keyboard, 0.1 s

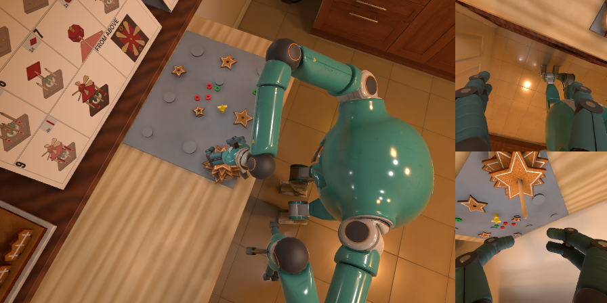R -12 837 287, -47 74 47, -80 -14 -58, 47, tips 0 -34 132, 12 30 131, -12 30 131. L 140 829 -37, -1 100 -1, 10 1 100, 126, tips 0 75 145, 12 -74 147, -12 -74 147. Base. Camera 1058, 2 95 31, 100 -2 0

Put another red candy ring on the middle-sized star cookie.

R> a13 f3 w19 k1 e4 x5
